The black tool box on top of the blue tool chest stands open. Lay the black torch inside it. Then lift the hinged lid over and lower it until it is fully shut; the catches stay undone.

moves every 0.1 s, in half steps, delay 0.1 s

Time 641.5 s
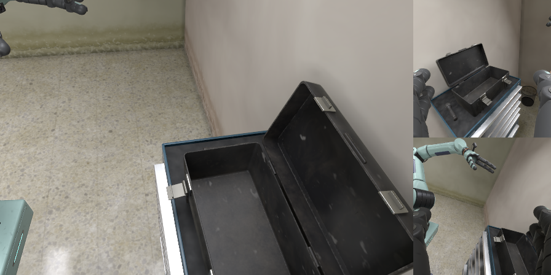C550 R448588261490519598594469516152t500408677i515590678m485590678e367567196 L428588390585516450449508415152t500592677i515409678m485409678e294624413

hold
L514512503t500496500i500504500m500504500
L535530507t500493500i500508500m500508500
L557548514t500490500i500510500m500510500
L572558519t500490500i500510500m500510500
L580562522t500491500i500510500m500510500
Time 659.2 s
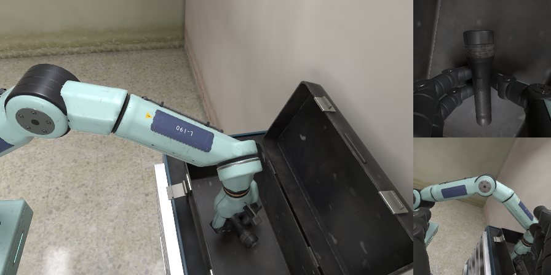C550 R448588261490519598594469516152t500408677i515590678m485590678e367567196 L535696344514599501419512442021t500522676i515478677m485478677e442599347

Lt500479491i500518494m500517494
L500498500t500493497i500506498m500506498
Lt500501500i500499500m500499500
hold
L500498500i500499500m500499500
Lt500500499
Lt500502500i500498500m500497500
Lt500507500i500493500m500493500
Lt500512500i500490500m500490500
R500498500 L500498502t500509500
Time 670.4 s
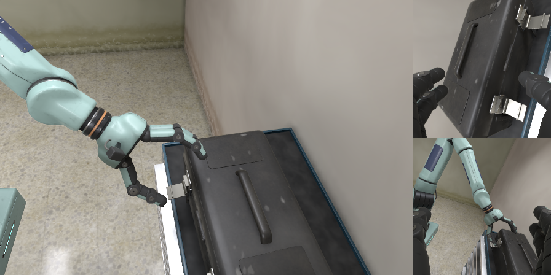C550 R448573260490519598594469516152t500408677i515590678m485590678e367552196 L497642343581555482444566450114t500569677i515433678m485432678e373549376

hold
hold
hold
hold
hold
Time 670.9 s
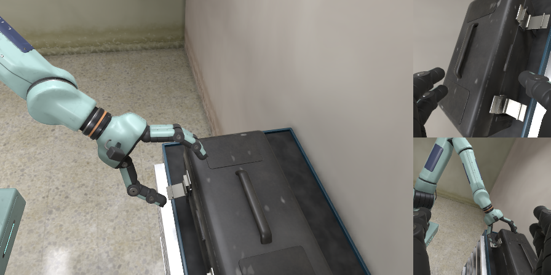C550 R448573261490519598594469516152t500408677i515590678m485590678e367552196 L496642343581555482444566450114t500569677i515433678m485432678e373549376

done
